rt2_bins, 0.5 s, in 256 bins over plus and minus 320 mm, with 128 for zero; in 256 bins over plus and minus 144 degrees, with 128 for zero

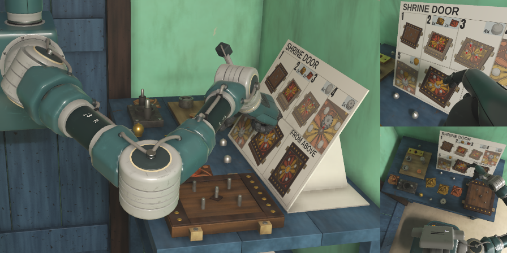R 518 -89 137, -10 60 -79, 99 16 -1, 96, tips 15 -12 123, 24 105 124, 6 106 125, -10 40 66, -21 39 60. Base. Camera 37 -1331 653, 25 89 -37, 97 -26 3

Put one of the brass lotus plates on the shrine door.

0 115 191 123 121 125 144 0 128 128 128 128 128 128 128 128 128 128 128 128 128 128 128 128 128 128
